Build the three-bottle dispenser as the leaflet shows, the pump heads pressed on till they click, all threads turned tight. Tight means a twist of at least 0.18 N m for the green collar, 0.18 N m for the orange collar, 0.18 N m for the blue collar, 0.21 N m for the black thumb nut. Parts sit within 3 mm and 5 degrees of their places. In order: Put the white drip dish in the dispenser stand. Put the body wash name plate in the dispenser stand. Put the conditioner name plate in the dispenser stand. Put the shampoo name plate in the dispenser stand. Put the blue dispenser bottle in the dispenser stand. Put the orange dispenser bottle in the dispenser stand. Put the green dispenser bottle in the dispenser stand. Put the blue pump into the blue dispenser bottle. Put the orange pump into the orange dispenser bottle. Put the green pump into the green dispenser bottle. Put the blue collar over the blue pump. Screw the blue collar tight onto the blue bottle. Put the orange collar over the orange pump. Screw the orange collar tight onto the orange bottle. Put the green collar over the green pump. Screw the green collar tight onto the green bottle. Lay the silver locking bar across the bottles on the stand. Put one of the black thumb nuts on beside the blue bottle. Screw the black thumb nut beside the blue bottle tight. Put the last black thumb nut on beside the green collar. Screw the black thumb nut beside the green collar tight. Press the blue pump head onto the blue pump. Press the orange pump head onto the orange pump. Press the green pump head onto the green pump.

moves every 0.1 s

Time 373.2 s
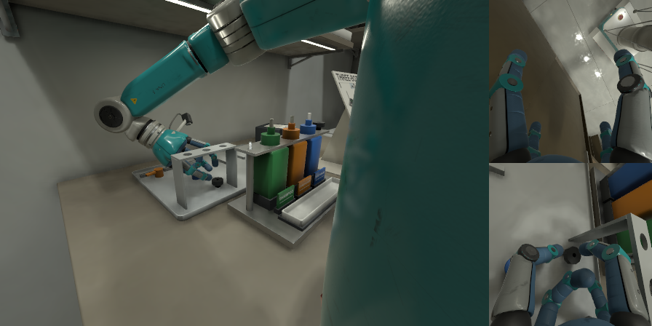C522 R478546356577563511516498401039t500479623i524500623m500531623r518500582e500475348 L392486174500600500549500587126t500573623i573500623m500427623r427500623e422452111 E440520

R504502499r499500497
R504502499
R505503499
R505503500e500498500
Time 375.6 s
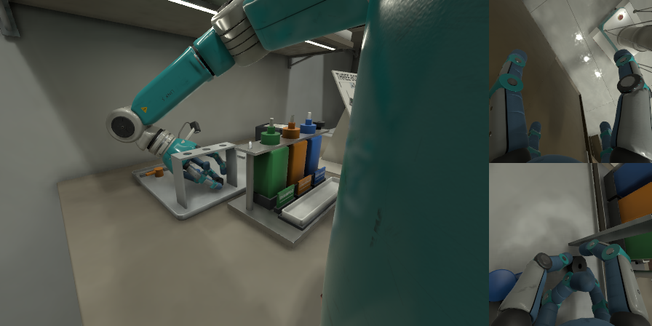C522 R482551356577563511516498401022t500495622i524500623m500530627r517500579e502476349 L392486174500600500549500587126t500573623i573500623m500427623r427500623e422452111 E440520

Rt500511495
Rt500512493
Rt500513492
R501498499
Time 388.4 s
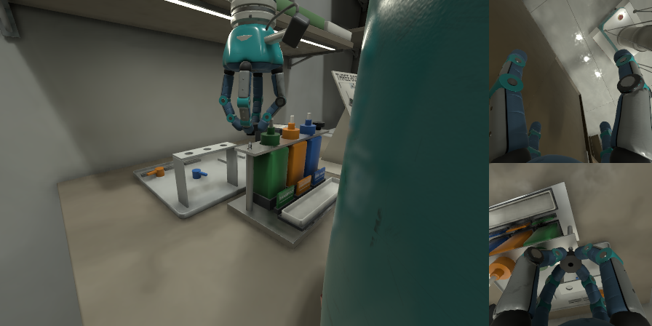C522 R503514327499600498403500525020t500484623i516500623m500518623r482500623e572450352 L392486174500600500549500587126t500573623i573500623m500427623r427500623e422452111 E440520

R500504499m498475486
R501504500m498475486
R501504500m498475486
R501504500m497475486
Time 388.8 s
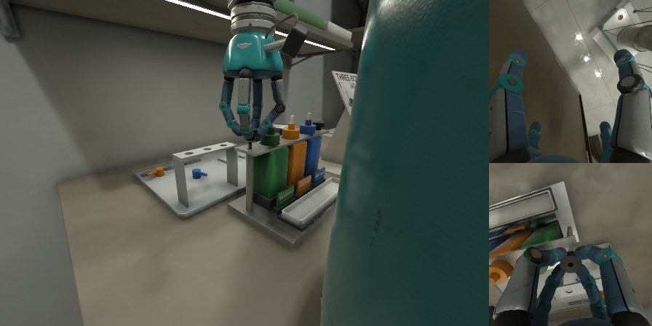C522 R503516327499600498403500525020t500484623i516500623m500518623r482500623e571451352 L392486174500600500549500587126t500573623i573500623m500427623r427500623e422452111 E440520

R500504500m497475486
R500503500m497475486
R500503500m497475486
R501503499m497475486
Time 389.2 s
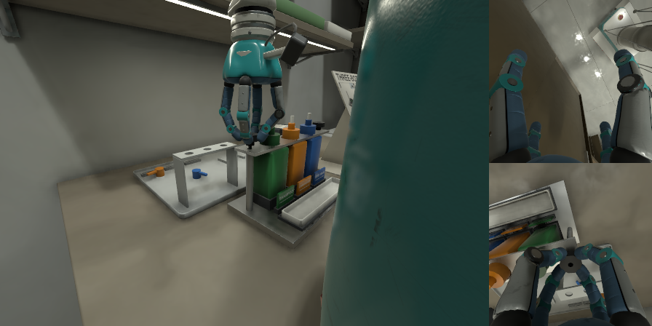C522 R503518327499600498403500525020t500484623i516500623m500518623r482500623e571451353 L392486174500600500549500587126t500573623i573500623m500427623r427500623e422452111 E440520

R501502499t499517490m497475485
Rm497475485
R501499500t499517491m497475485r521501489
Rt499517491m497475485r521501489
Rt499517491i475501485m497475485
Rt499517490m497475485r520501489
Rt499517490m497475485r520501489
Rt499517490m496475485r520501489
Rt499517491i476501485m496475486r520501490
R501499500500501500500t499516491i476501485m496475486r520501490
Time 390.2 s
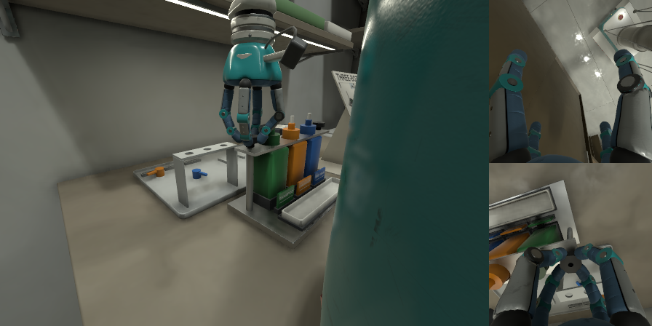C522 R503519327499600498403500525020t500485623i516500623m500518623r482500623e571451353 L392487174500600500549500587126t500573623i573500623m500427623r427500623e422452111 E440520

R501499500500503500500t499516491i476501485m496476486r519501490
R501499499500504500500t499516491i476501486m496476486r519501490
R501499500500511500500t499516491i476501486m496476486r519501490
R500499500500525500500t499516491i477501486m496476486r519501490
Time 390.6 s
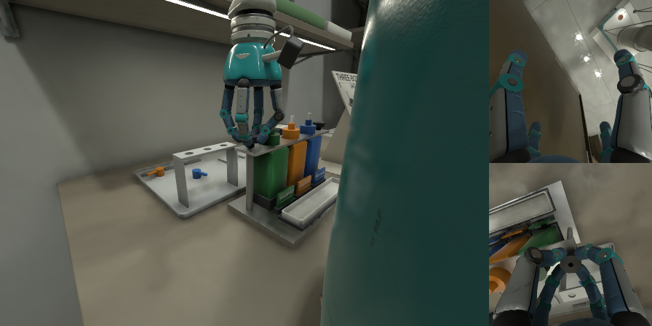C522 R503519327499600498406500534020t500485623i516500623m500518623r482500623e571451353 L392486174500600500549500587126t500573623i573500623m500427623r427500623e422452111 E440520

R500499500500535500500t499516491i477501486m496476486r519501490e500506502
R501499499500543500500t499516491i477501486m496476486r519501490
R501499499500550500500t499516491i477501486m496476486r519501490e499509502
R501499499501553500500t499516491i477501486m496476486r519501490
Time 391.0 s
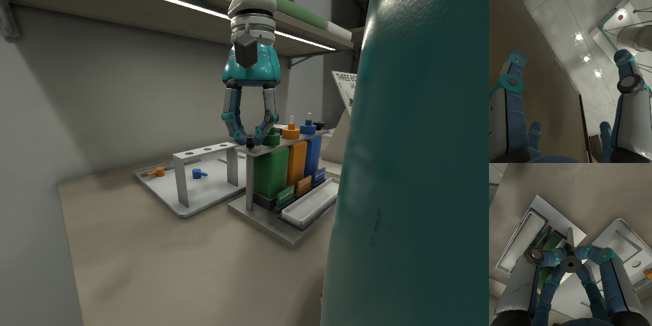C522 R503519327499600499443500582020t500484623i516500623m500518623r482500623e571454354 L392487174500600500549500587126t500573623i573500623m500427623r427500623e422452111 E440520

R501499499500555500500t499516491i477501486m496476486r519501490e498507502
R501499499500555500500t499516491i477501486m496476486r519501490
R501499499500554500500t499516491i477501486m496476486r519501490
R501499499500555500500t499516491i477501486m496476486r519501490
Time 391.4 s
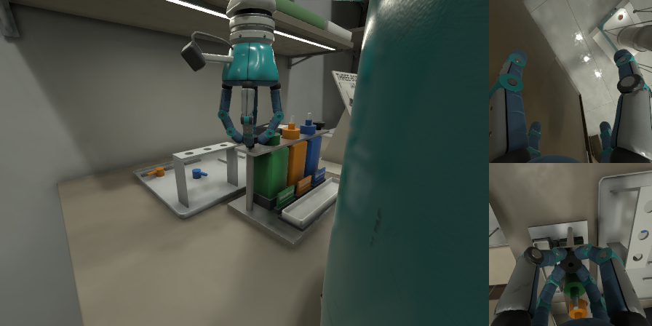C522 R503519327499600500520500598020t500484623i516500623m500518623r482500623e570456355 L392487174500600500549500587126t500573623i573500623m500427623r427500623e422452111 E440520

R501499499500555500500t499516491i477501486m496476486r519501490
R501499499500555500500t499516491i477501486m496476486r519501491
R501499499500555500500t499516491i477501486m496476486r519501491
R501499499501555500500t499516491i477501486m496476486r519501491
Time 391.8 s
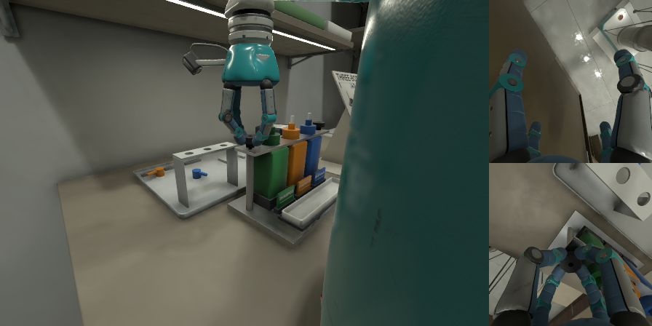C522 R503519327500600501585500553020t500484623i516500623m500518623r482500623e569456355 L392487174500600500549500587126t500573623i573500623m500427623r427500623e422452111 E440520

R500499499501555500500t499516491i477501486m496476486r519501490
R500499499500554500500t499516491i477501486m496476486r519501490
R501499499500555500500t499516491i477501486m496476486r519501490
R501499499500555500500t499516491i477501486m496476486r519501490
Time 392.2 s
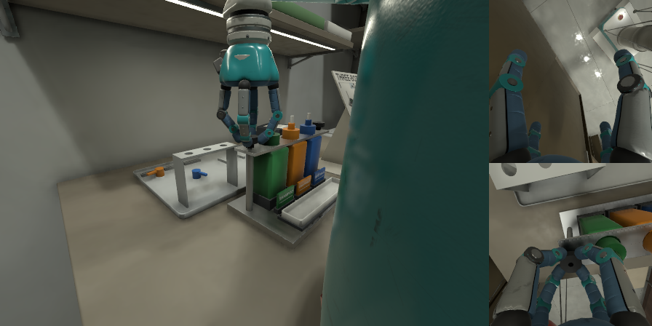C522 R503519327501600501596499473020t500484623i516500623m500518623r482500623e568457355 L392486174500600500549500587126t500573623i573500623m500427623r427500623e422452111 E440520

R500499499500554500500t499516491i477501486m496476486r519501490
R501499499500554500500t499516491i477501486m496476486r519501490
R501499499501554500500t499516491i477501486m496476486r519501490
R500499499501554500500t499516491i477501486m496476486r519501490
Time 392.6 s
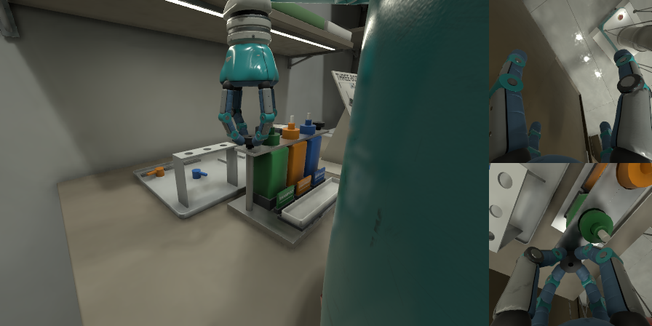C522 R503519327502600500547499412020t500484623i516500623m500518623r482500623e569457355 L392487174500600500549500587126t500573623i573500623m500427623r427500623e422452111 E440520

R501499499500555500500t499516491i477501486m496476486r519501490
R501499499500555501500t499516491i477501486m496476486r519501490
R501499499500555500500t499516491i477501486m496476486r519501490
R501499499500554500500t499516491i477501486m495476486r519501490
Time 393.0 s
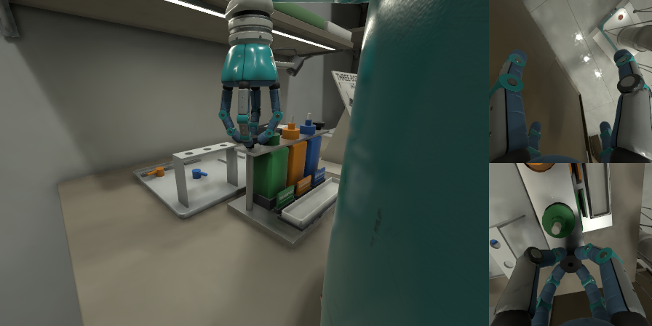C522 R503519327501600498468499405020t500484623i516500623m500518623r482500623e570457355 L392487174500600500549500587126t500573623i573500623m500427623r427500623e422452111 E440520

R501499499500555500500t499516491i477501487m495476486r519501491e501496498
R501499499500541500500t499516491i477501486m495476486r519501490
R500499500500518500500t499516491i477501486m495476486r519501490
Rt499516491i477501486m495476485r519501490
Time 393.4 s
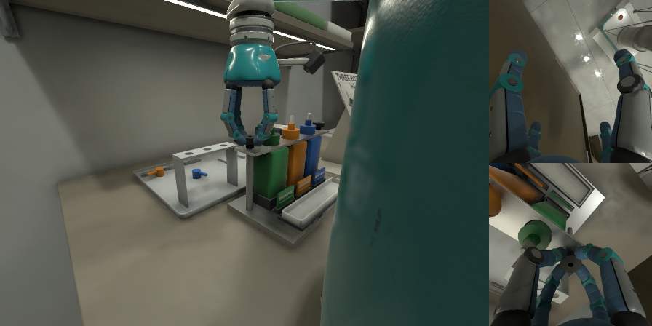C522 R503519327500600498422499438020t500484623i516500623m500518623r482500623e570455354 L392487174500600500549500587126t500573623i573500623m500427623r427500623e422452111 E440520

Rt499516491i477501486m495476486r519501490
R500499500500500500500t499515492i478501488m497477487r518501491
R500497500t500508496i489501495m498488495r509501496
R500494500500498500500t500499500i500500501m500500501r500500501
R500492500500495500500t500498500i501500500m500501500r498500500
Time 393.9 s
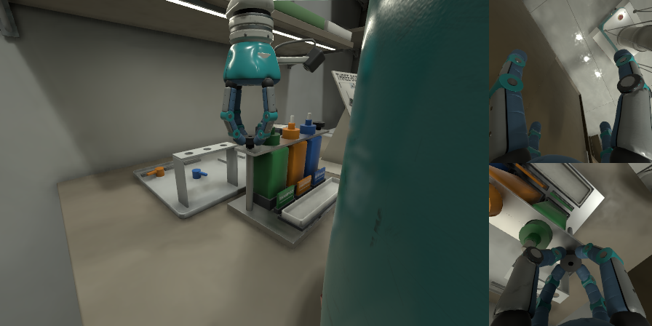C522 R503518327501600498423499436023t500483623i518500624m500520624r481500624e570455354 L392486174500600500549500587126t500573623i573500623m500427623r427500623e422452111 E440520

R500491500500492500500t500498499i502500499m500502499r497500499
R502489501500479500500t500497500i503500499m500503499r497500499
R504486503501460500500t500497500i503500499r497500500
R503487503501449501500t500496500i504500500
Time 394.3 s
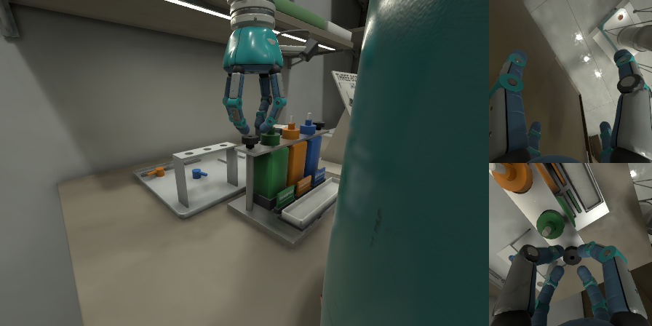C522 R504513328501600499456500410029t500479623i521500623m500522623r478500623e571454353 L392487174500600500549500587126t500573623i573500623m500427623r427500623e422452111 E440520

R501493500500445501500t500497500r498500500
R501498499500444500500
R500499499500444500500
R500498500500445500500
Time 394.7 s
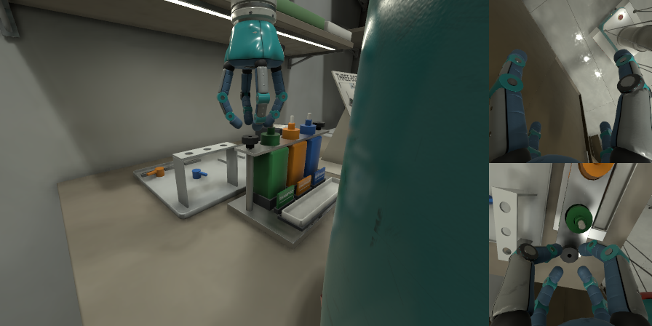C522 R504513328500600499537499407032t500477623i523500623m500523623r477500623e572454353 L392487174500600500549500587126t500573623i573500623m500427623r427500623e422452111 E440520

R501498500500445500500
R501499499500445500500
R501499499500445500500
R500499499500445500500
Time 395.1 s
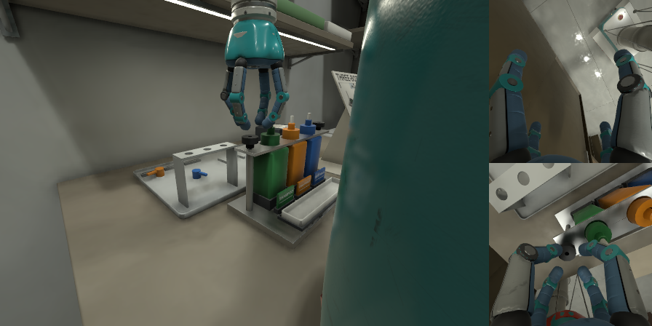C522 R504512328500600500593500463032t500477623i523500623m500523623r477500623e572454353 L392487174500600500549500587126t500573623i573500623m500427623r427500623e422452111 E440520

R500499499500444500500
R501499500499445500500
R501499500499445500500
R501499500500445500500e501497499
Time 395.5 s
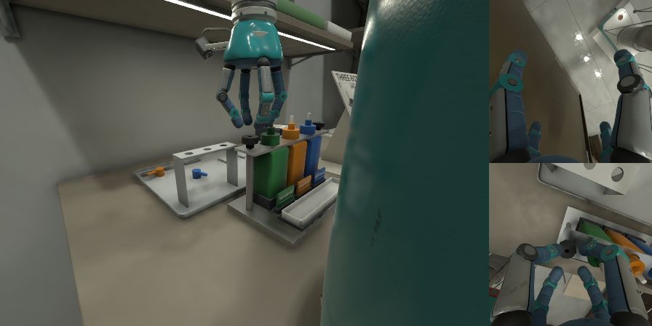C522 R504513328500600499590500544032t500477623i523500623m500523623r477500623e572454353 L392487174500600500549500587126t500573623i573500623m500427623r427500623e422452111 E440520

R500499499500445500500
R500498499500445500500
R501499500499445500500
R501499500499445500500
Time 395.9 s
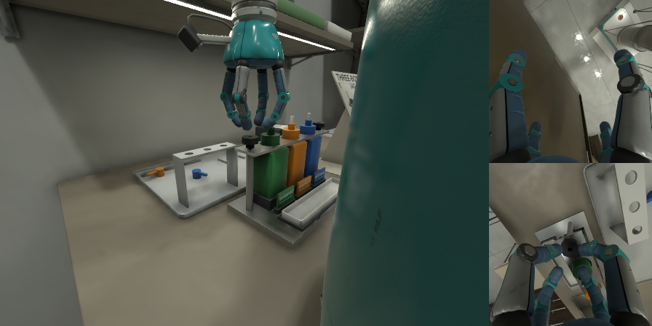C522 R504513328500600499529501596032t500477623i523500623m500523623r477500623e572454353 L392487174500600500549500587126t500573623i573500623m500427623r427500623e422452111 E440520

R501499500500445500500
R501499500500445500500
R501499500500445500500
R500499500500444500500
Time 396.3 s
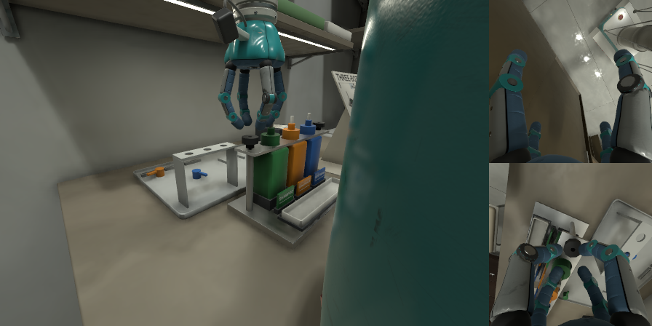C522 R504513328500600500450501586032t500477623i523500623m500523623r477500623e572454353 L392487174500600500549500587126t500573623i573500623m500427623r427500623e422452111 E440520

R500499500500444500500
R500501499499445500500
R498504498499445500500
R497509497500445500500e494504504
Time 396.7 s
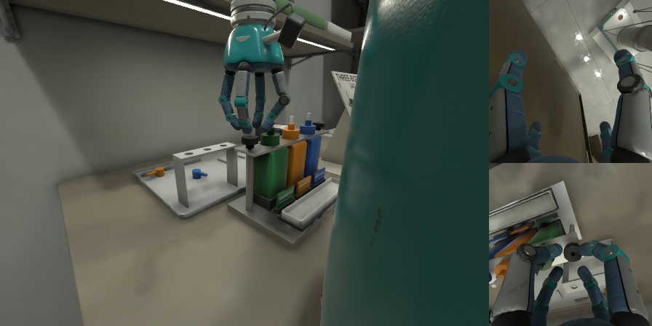C522 R503514328500600499402500522032t500477623i523500623m500523623r477500623e572455354 L392487174500600500549500587126t500573623i573500623m500427623r427500623e422452111 E440520

R498515498500445500500e494503503
R500512499500459500500e497504502
R501505499500481500500
hold
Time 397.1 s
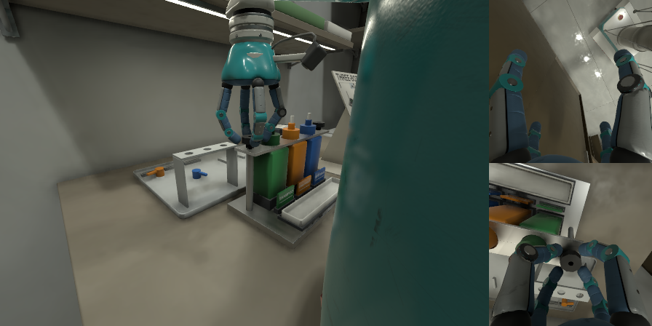C522 R503518327500600499403500474032t500477623i523500623m500523623r477500623e570457355 L392486174500600500549500587126t500573623i573500623m500427623r427500623e422452111 E440520

hold
Ri499500500m500499500
R500499500500501500500t500504500i495500500m500495500r505500500
R500499500500503500500
R500499500500504500500t500504500i495500500m500495500
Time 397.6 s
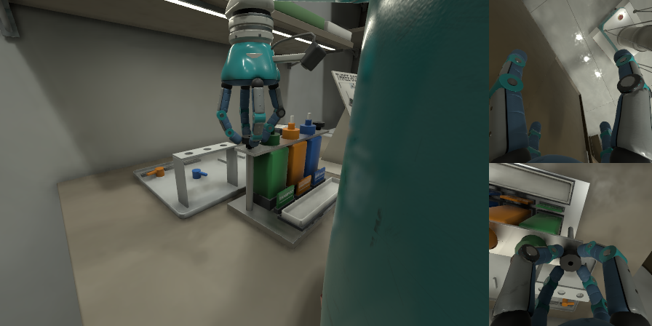C522 R503519327500600499403500476027t500480623i520500623m500520623r479500623e570457355 L392486174500600500549500587126t500573623i573500623m500427623r427500623e422452111 E440520

R501498499500508500500t500504500i495500500m500499500r505500500
R501498499500526500500t500502499i496500498m500495498r504500498
R501499500500545500500t500508497i487500494m500486494r513500494
R501499500501553500500t500513493i480500488m500478488r521500488
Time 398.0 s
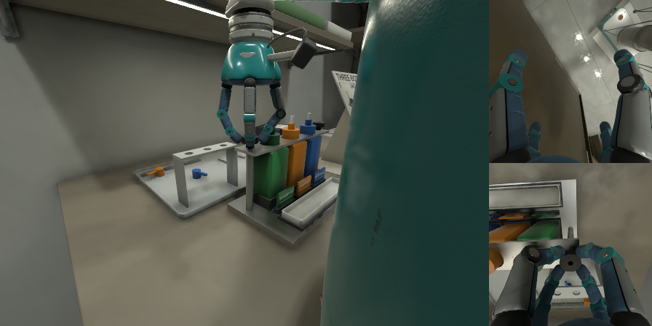C522 R503518327500600499401501513024t500482623i518500623m500519623r481500623e570457355 L392487174500600500549500587126t500573623i573500623m500427623r427500623e422452111 E440520

R501499499501555500500t500515492i478500487m500476486r523500487
R501499499500556500500i478500487
R501498499500556500500t500513493i479500488m500478487r521500488
R501498499500555500500
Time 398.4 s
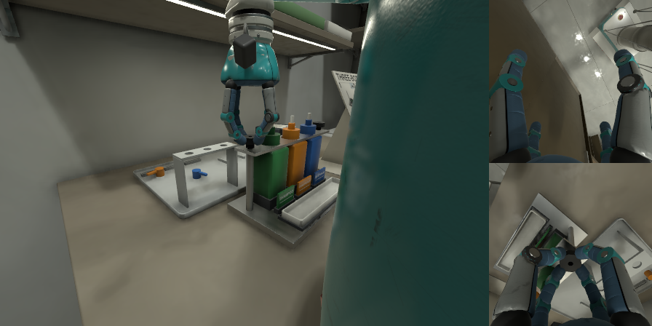C522 R503519327500600499442501582021t500483622i517500622m500518623r482500622e570457355 L392486174500600500549500587126t500573623i573500623m500427623r427500623e422452111 E440520

R501498499500555500500
R501498499501555500500
R501498499501556500500
R501498499500556501500
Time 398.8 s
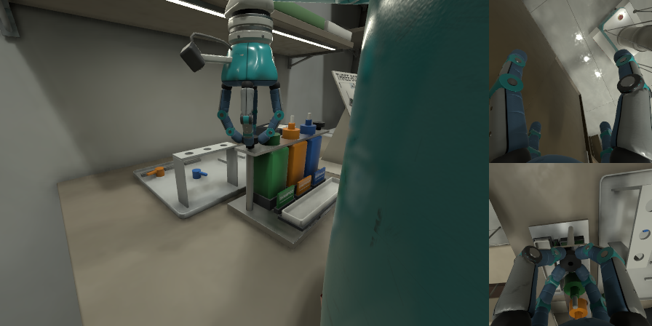C522 R503519327500600499521500598021t500483622i517500622m500518623r482500622e570457355 L392486174500600500549500587126t500573623i573500623m500427623r427500623e422452111 E440520

R501498499500555501500e501495498
R501498499501555500500
R501498499501556500500
R501498499500555500500
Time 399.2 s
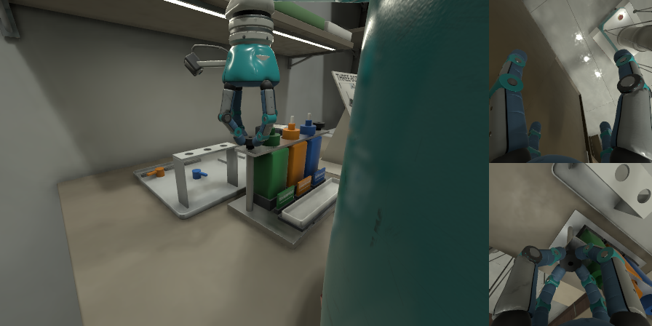C522 R503519327500600500586500550021t500483622i517500622m500518623r482500622e570456355 L392487174500600500549500587126t500573623i573500623m500427623r427500623e422452111 E440520

R501498499500555500500
R501498499500555500500
R500498499500555500500
R500498499500555500500
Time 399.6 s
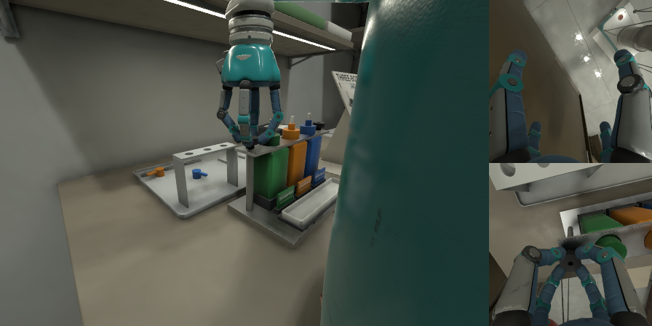C522 R503519327500600499596500471021t500483622i517500622m500518623r482500622e570457355 L392487174500600500549500587126t500573623i573500623m500427623r427500623e422452111 E440520

R501498499501555500500
R500498499501555500500
R500498499500555500500
R500498499500556500500
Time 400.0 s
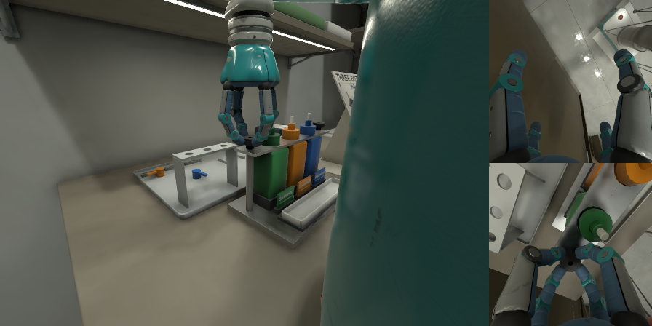C522 R503519327500600499544499410021t500483622i517500622m500517623r482500622e570457355 L392487174500600500549500587126t500573623i573500623m500427623r427500623e422452111 E440520

R500498499500556500500
R500498499501556500500
R501498499501556500500e501496499
R501498499500555501500
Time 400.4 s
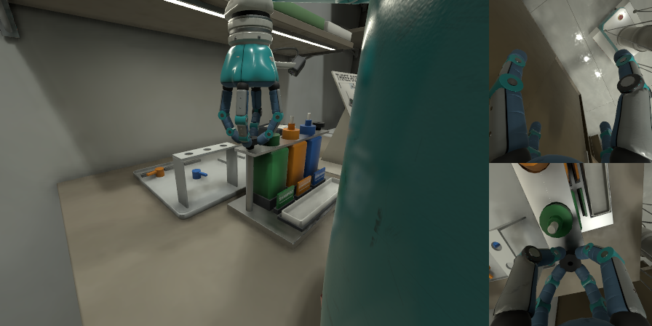C522 R503519327501600500464500407021t500483622i517500622m500517622r482500622e569456355 L392487174500600500549500587126t500573623i573500623m500427623r427500623e422452111 E440520

R501498499500552501500
R501498500500532500500
R500498500500512500500
hold
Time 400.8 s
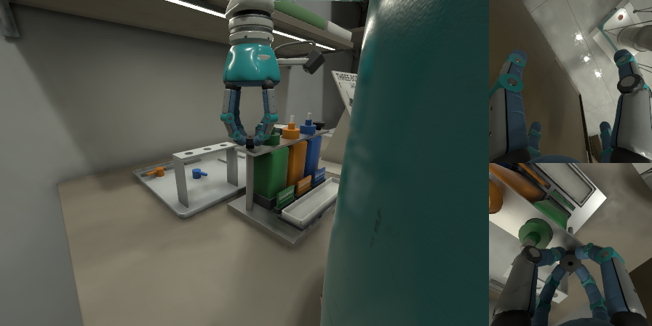C522 R503519327500600499424500435021t500483622i517500622m500517622r482500622e570456355 L392486174500600500549500587126t500573623i573500623m500427623r427500623e422452111 E440520

R501498500500500500500
R501497500t500510495i484500492m500483492r516500492
R500494499500499500500t500504499i494500498m500494498r506500498
R501492499500497500500t500499500i501500500m500501500r499500500
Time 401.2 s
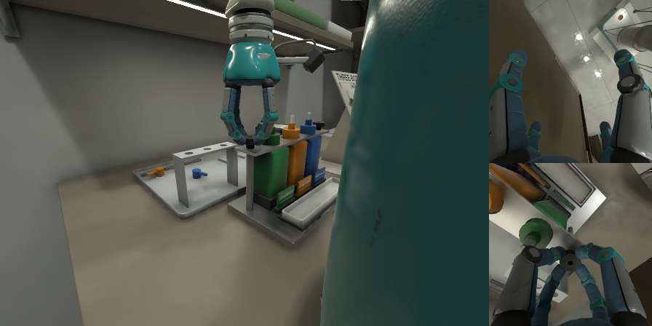C522 R503518327501600499424500435023t500482623i518500623m500518623r482500623e570456354 L392486174500600500549500587126t500573623i573500623m500427623r427500623e422452111 E440520

R501491499500494500500t500498500i502500500m500502500r498500500
R501490500500488500500t500497499i503500499m500503499r497500499
R502488502500471500500i504500500
R504486504500454500500t500497500m500503500r498500500
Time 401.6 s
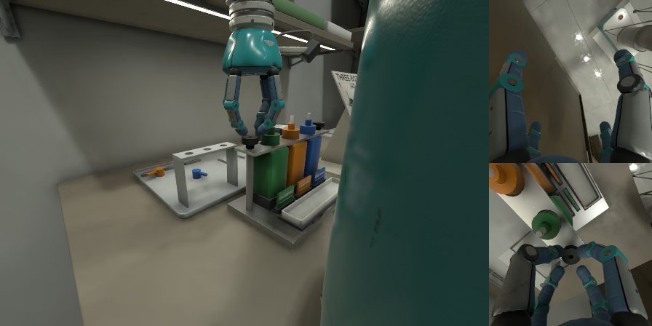C522 R503514328500600500449500414028t500479622i521500623m500521623r479500622e571454354 L392486174500600500549500587126t500573623i573500623m500427623r427500623e422452111 E440520

R503490502500447500500t500498501r498500501
R502496500500445500500
R501499500499445500500i501500500
R500499500500445500500t500499500m500501500r499500500
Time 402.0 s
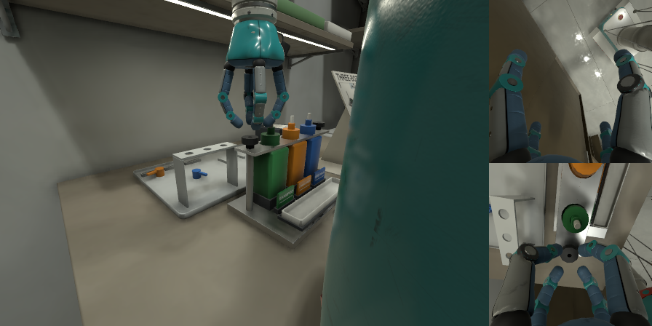C522 R504512328500600499527499404031t500477623i522500623m500522623r477500623e572453353 L392486174500600500549500587126t500573623i573500623m500427623r427500623e422452111 E440520

R500499499500445500500i501500500
R501499499500445500500
R500499500500445500500
R500499500500444500500
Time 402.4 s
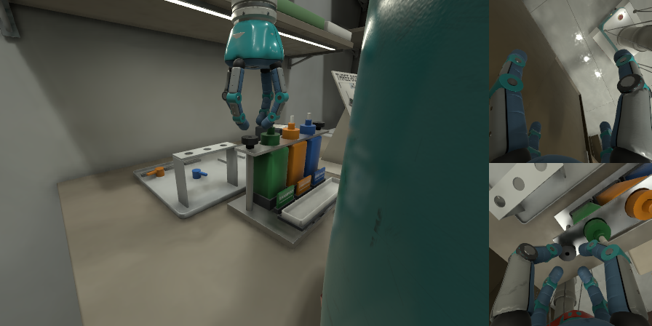C522 R504513328500600500589500455033t500477623i523500623m500523623r477500623e572454353 L392486174500600500549500587126t500573623i573500623m500427623r427500623e422452111 E440520

R501499499500444500500
R501499499500445500500
R501499500500445500500
R500499500499445500500
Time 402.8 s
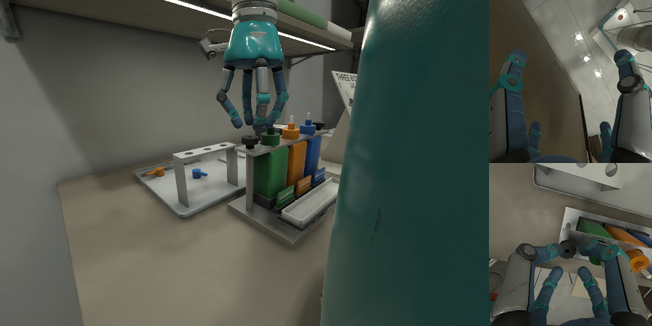C522 R504513328500600500594500535033t500477623i523500623m500523623r477500623e572454353 L392486174500600500549500587126t500573623i573500623m500427623r427500623e422452111 E440520

R500498500499445500500e500497499
R501498500500445500500
R501499499500445500500
R501500499500445500500
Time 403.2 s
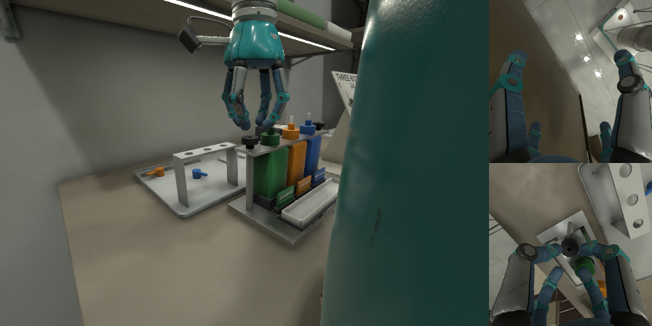C522 R504513328500600499538501592033t500477623i523500623m500523623r477500623e572454353 L392487174500600500549500587126t500573623i573500623m500427623r427500623e422452111 E440520

R500499500500445500500
R501498500500445500500
R501498500500445500500
R501499500500446500500
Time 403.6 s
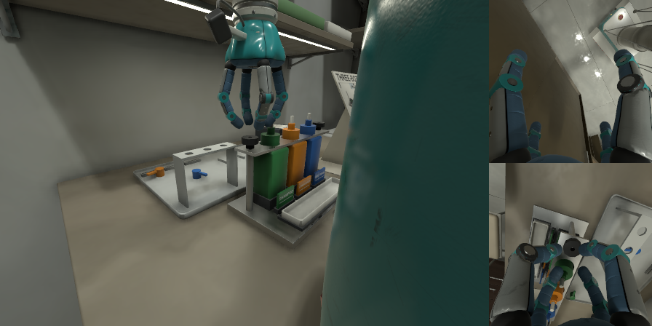C522 R504512328500600500458500591033t500477623i523500623m500523623r477500623e572454353 L392487174500600500549500587126t500573623i573500623m500427623r427500623e422452111 E440520

R500499500500445500500
R500500500499445500500
R499503499499444500500
R498506497500445500500
